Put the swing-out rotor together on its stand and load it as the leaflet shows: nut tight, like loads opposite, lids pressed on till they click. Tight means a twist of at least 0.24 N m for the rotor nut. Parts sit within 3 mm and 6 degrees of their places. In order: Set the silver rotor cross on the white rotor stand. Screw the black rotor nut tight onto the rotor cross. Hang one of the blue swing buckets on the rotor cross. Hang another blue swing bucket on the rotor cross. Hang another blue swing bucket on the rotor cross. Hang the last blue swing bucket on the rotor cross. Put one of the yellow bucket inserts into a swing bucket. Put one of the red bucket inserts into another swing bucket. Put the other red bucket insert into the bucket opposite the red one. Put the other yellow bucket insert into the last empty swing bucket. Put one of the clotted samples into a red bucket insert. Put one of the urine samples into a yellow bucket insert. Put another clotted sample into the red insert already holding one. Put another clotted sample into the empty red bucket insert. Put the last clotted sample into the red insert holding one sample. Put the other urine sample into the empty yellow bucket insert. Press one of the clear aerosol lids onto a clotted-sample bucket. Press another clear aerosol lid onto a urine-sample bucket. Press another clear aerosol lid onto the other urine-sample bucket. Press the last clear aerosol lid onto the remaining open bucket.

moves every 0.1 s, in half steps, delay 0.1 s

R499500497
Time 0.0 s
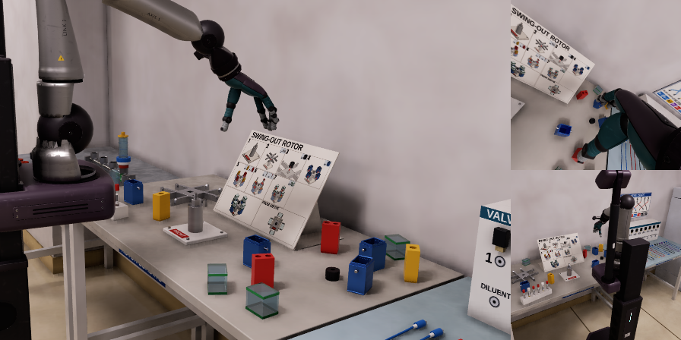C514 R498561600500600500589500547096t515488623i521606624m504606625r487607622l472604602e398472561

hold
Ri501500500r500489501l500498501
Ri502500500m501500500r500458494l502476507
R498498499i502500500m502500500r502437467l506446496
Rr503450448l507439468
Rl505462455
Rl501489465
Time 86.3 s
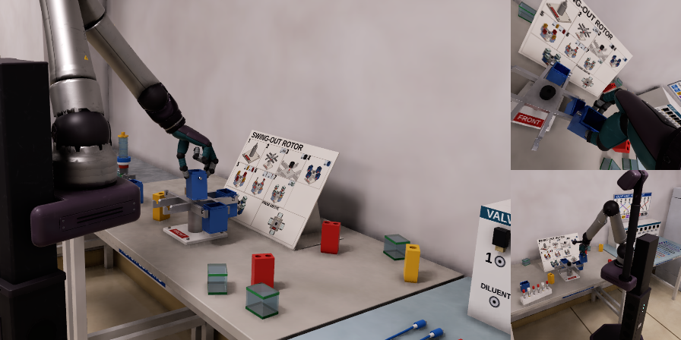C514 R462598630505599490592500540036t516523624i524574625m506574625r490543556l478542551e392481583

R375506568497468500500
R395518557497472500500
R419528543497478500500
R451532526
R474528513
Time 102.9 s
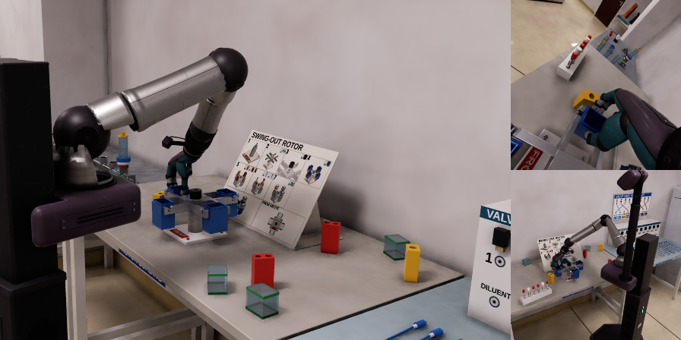C514 R447624679499600500441499581041t515520624i523576625m506576625r490543556l478542551e485527585

R502454496t500494500i500502500m500503500r500499504l500499503
R507430492500504500500t500499500l501499505
R526422482500512500500m501498500r500497504
R548430467500522500500t500501500r500498504l501499504
R577452452500534500500r500499504
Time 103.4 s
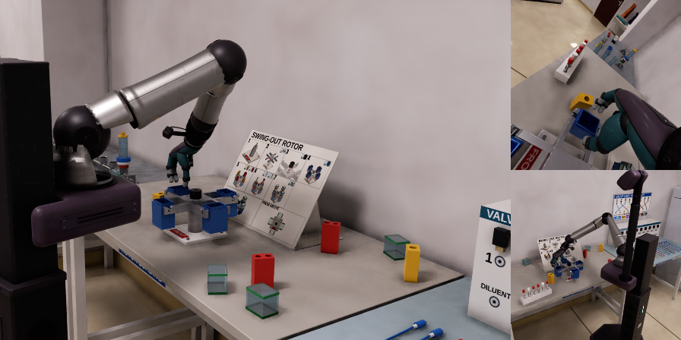C514 R449615678499600500443499582055t515511624i523581625m506582625r490541561l479540557e484521582

R597472439500542500500r500500502
R609488432500548500500r500500502
R614494428500552500500
R615496427500552500500
R618498427499554498500
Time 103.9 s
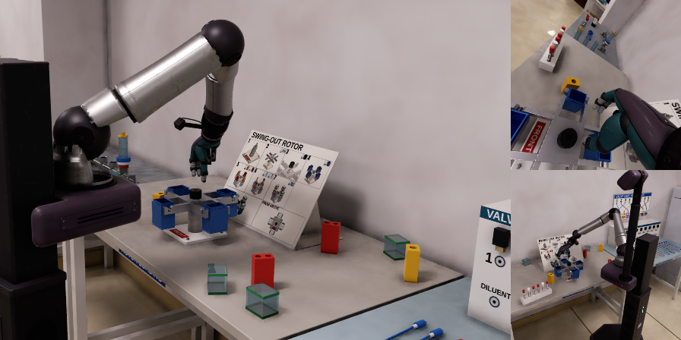C514 R467609668499600501467499594054t515512624i523581625m507581625r490540566l479539559e482510568

R618498427499554498500
R617498428499554498500
R615498427500552500500
R615498427500552500500
R618498427500552500500
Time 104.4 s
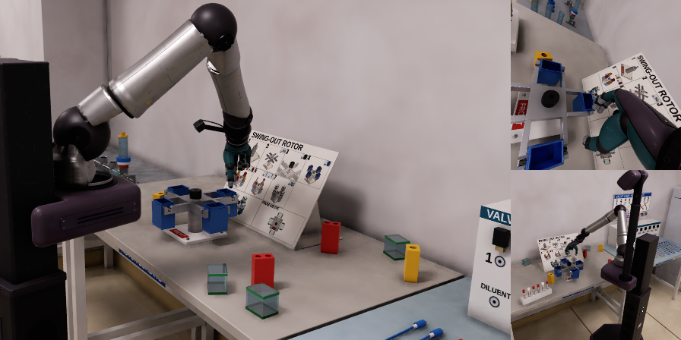C514 R490609654500600500503500600054t515512624i523581625m507581625r490540566l479539559e478503558

R618498427499552498500
R618498427499554498500
R615498427499554498500
R615496427500554497500
R617496428500552497500
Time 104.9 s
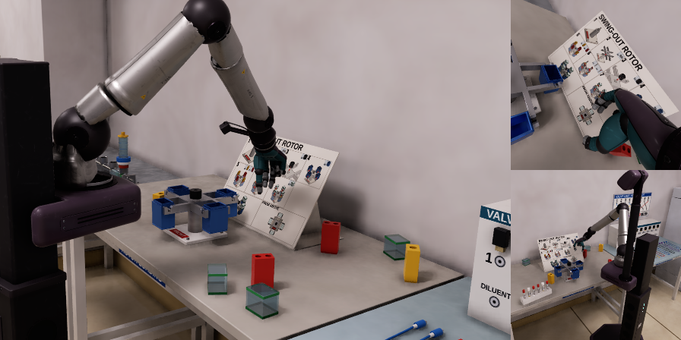C514 R513609640500600500538500592054t515512624i523581625m507581625r490540566l479539559e475499554

R617498428500552497500
R617498428500552500500
R615498427500552500500
R615496427500554500500
R615496427499554498500
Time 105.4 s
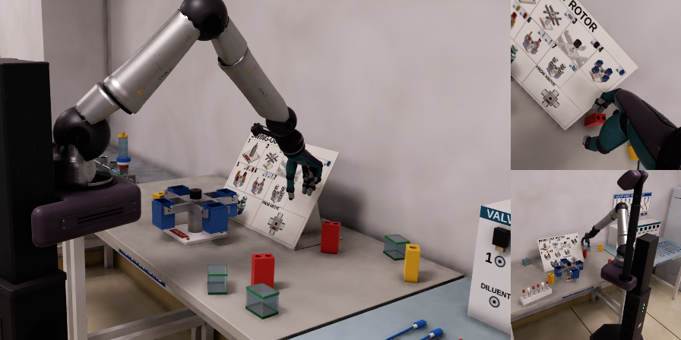C514 R537609626500600500569500573054t515512624i523581625m507581625r490540566l479539559e473498557

R617496428499554498500
R617498428499552498500e515524544
R615498430499552498500e521532542
R614496428499552498500e523538543
R614496428499552498500
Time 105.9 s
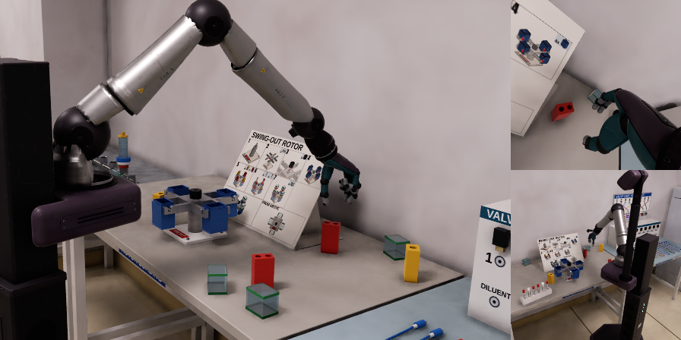C514 R560609612499600500590500544054t515512624i523581625m507581625r490540566l479539559e476501565

R617496428500554497500
R617498428500554497500
R617498428499554498500
R614498431499552498500
R606506434499548498500
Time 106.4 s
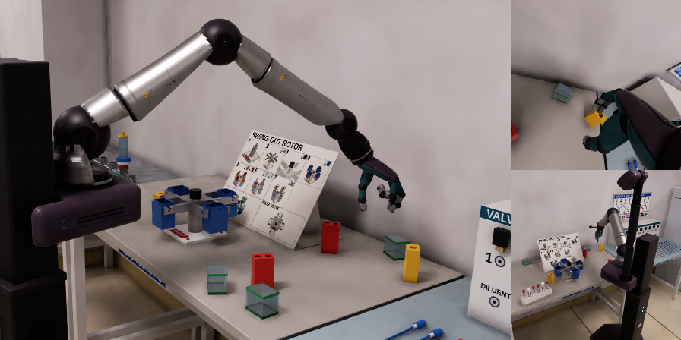C514 R584609598500600500600500508054t515512624i523581625m507581625r490540566l479539559e482512573

R592518443499542498500
R568540457499532498500
R543556471499522498500
R522556485
R508544494
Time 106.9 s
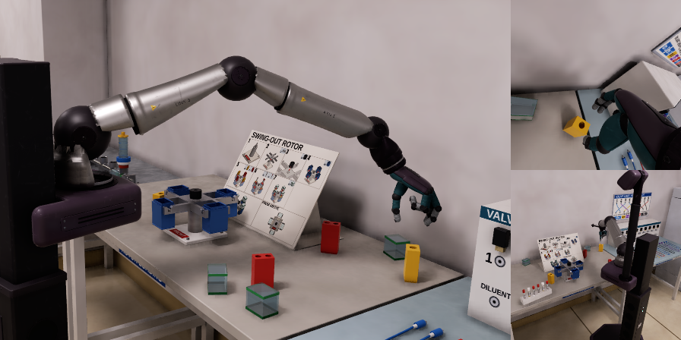C514 R601614587499600500598500482054t515512624i523581625m507581625r490540566l479539559e491532575

R502526496
R499512498
hold
R497500500
hold
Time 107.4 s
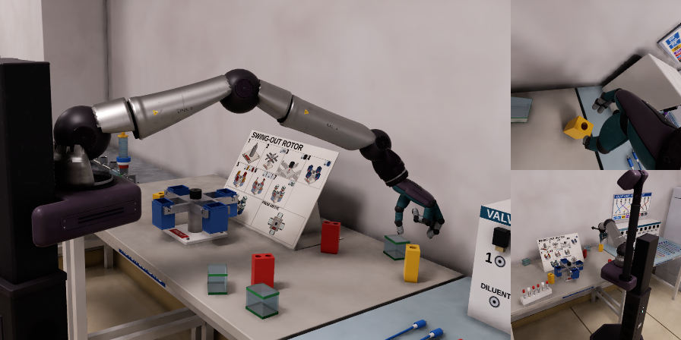C514 R603620586500600499598500479054t515512624i523581625m507581625r490540566l479539559e492537576

hold
hold
hold
R496496501
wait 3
R494512499t500505500i500495500m500495500
R493526498
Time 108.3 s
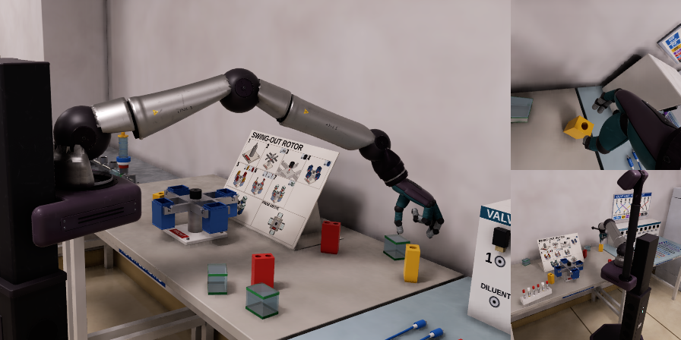C514 R602620587500600499598500479054t515512624i523581625m507581625r490540566l479539559e492537576

R493544498503498500500t500505500
R493552498t500505500i500498500m500498500
R496544498t501514498i500493499m499493498r500500498l500500498
R496532498t500504500i500497500m500497500r500500499l500500501
Rt500497500i500501500m500501500r500500501l500500501
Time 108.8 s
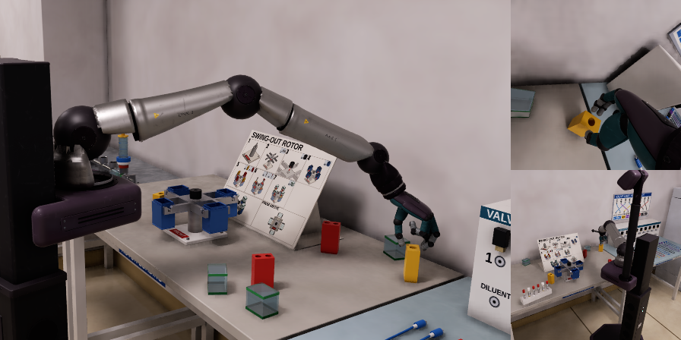C514 R602628586500600500598500480033t516524624i523573625m506572624r490540565l479539558e493540576

Rm500504501r500500501
hold
hold
hold
Rt500512500i500488500m500488500
R496500501
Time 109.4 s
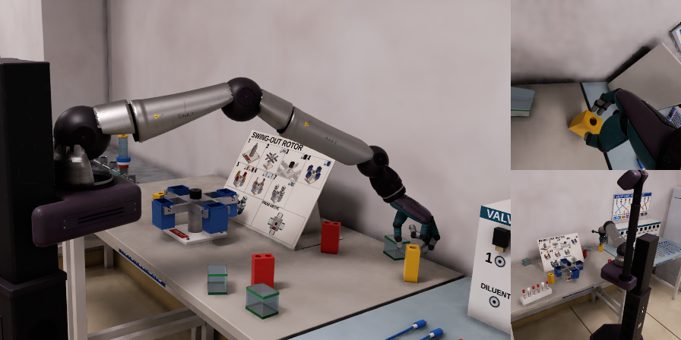C514 R602630586500600501598500480041t515519624i523575625m506575625r490540566l479539560e494542576

Rt500504500i500499500m500499500
R497502500t501514496i499496498m500496497r500501498l500500498
R497504500t503528490i499489496m500489495r500500497
R497500500t504533486i498482494m499483493r500500497l501500497
R497490500t503531487r500500497
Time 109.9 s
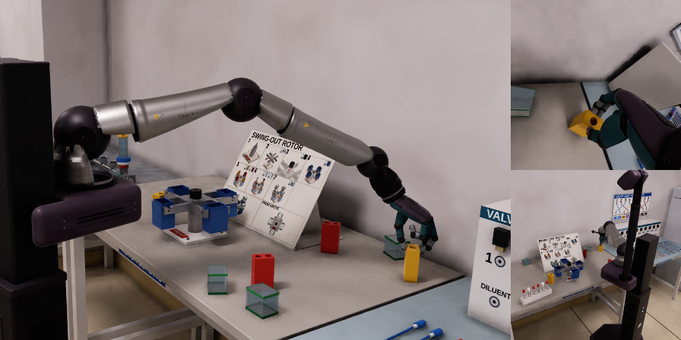C514 R602630586500600501598500480025t515529623i524569625m507569625r490540564l479539558e494542576

R496476501t503532487i498481494m499482493r500500497l501501497
R488454504499502498500r500500497
R475436510499504498500r500500497l500500498
R445430521500510500500m499483493r500500497l500500498
R416436533500514500500
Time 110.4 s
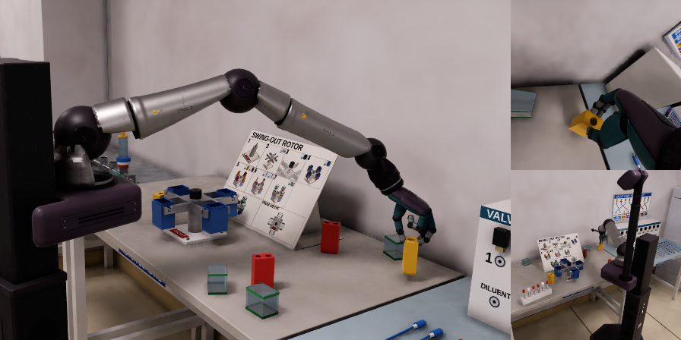C514 R600624587500600500598500479025t515528624i524568625m506568625r491540559l479540554e492537577

R389448544500518500500r499501498l500501498
R373456549500522500500
R363462552498524501500
R360466552498524501500r500501499l500501499
R358468553498524501500
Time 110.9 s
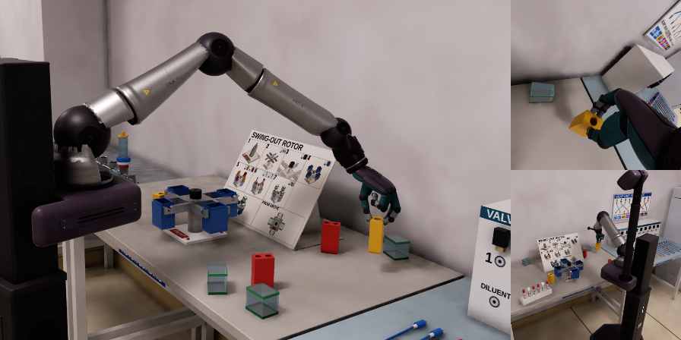C514 R578614596501600501594500466025t515528624i524568625m506568625r490541557l478541552e477518591

R360468552500526500500
R360468555500526500500r500502499
R360468555500526500500e387458554
R360468555498524501500e388462545
R361468553498524501500
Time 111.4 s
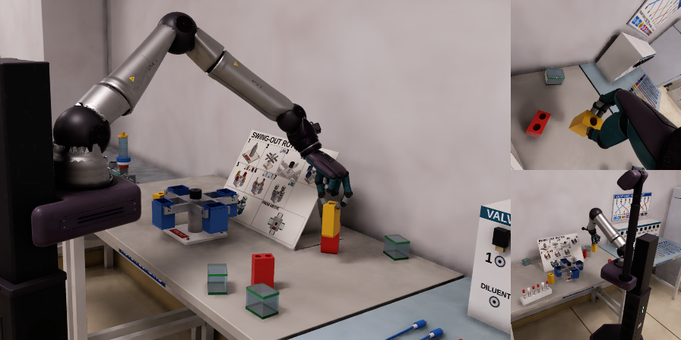C514 R550608607501600501587499451025t515528624i524568625m506568625r490543556l478542551e454507606

R361470553498524501500
R361470553498524501500
R362470555500524503500
R362468555500524503500
R362468555500526500500
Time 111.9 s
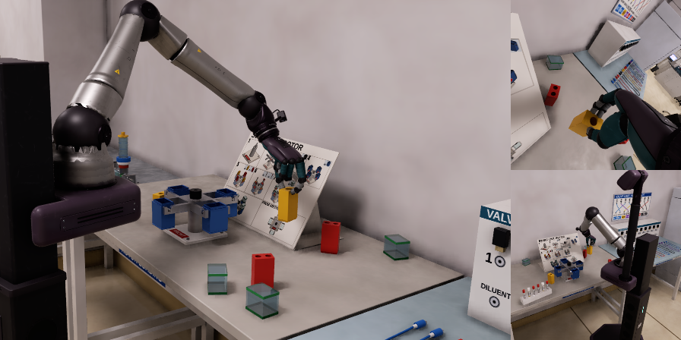C514 R523602618501600500578500437025t515528624i524568625m506568625r490543556l478542551e432501612

R361470553500526500500
R360470555500526500500
R361470553498524501500
R364472554498524501500
R372478550498522501500
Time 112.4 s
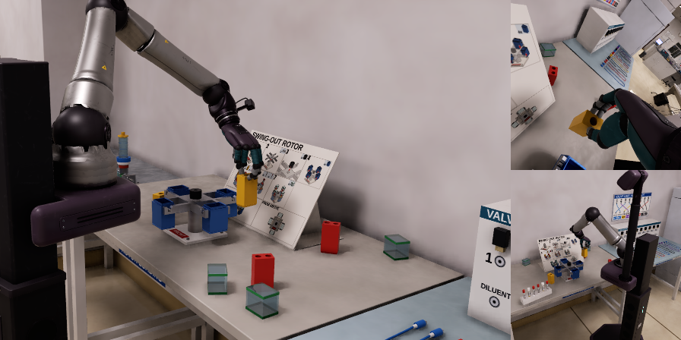C514 R496597629501600500566499425025t515528624i524568625m506568625r490543556l478542551e412497611

R391494543500518503500
R416510533500514503500
R448520521
R473522511500506500500
R490516503
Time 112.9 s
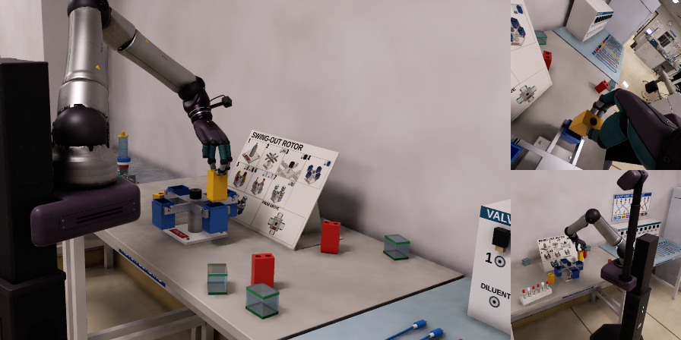C514 R478597636501600500558500418025t515528624i524568625m506568625r490543556l478542551e402497610

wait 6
R502500496
hold
hold
hold
R502504496501500502500
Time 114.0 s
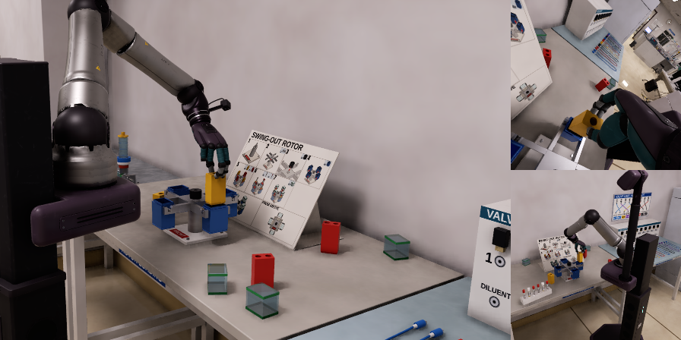C514 R477599637501600500557500418025t515528624i524568625m506568625r490543556l478542551e401498612

R503510495503500500500
R503524495
R501540494
R499560496t504533486i497482494m500484494
R498574497
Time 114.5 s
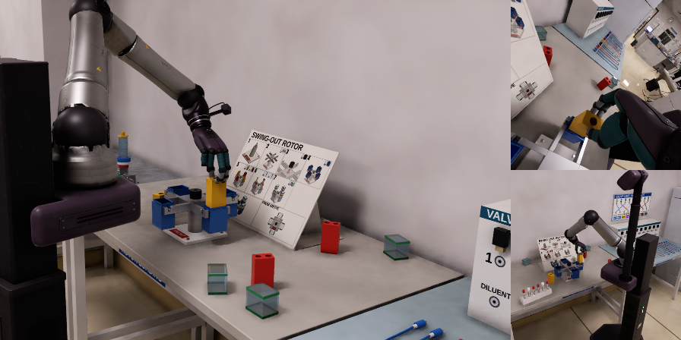C514 R478603636501600501557500418025t515528624i524568625m506568625r490543556l478542551e402499613

R499578496
R499572496
R499552496
R499530496
hold
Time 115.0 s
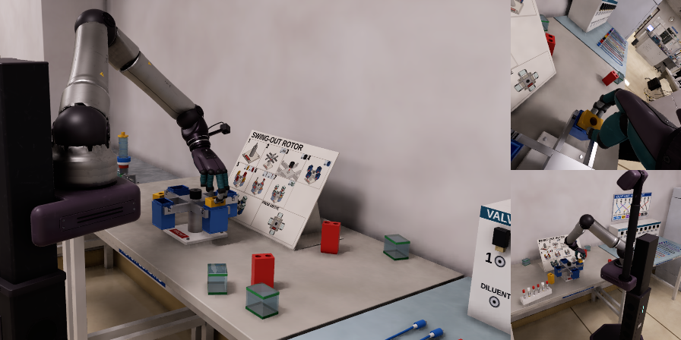C514 R477617636501600501557501418025t515528624i523568625m506568625r490543556l478542551e403507620

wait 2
Rt503525491i499486496m500488496
Rt501509498i500495499m500496499
R500498497t500499500i500501500m500501500
R500496497t500497500i499503500m500503500
R500492497t500496500i499505500m500505500
R502486499t500483500i500516500m500516500r500498504l500499501
